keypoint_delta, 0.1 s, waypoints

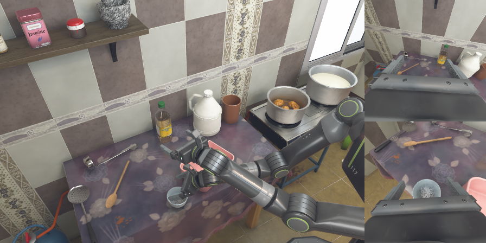R -65 1044 720, -73 65 21, 28 -1 96, 110. L -45 720 702, -60 28 75, 78 0 63, 110. Camera 1165, -2 67 75, 100 3 0

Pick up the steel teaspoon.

R500477500 L500478500500501500500503500
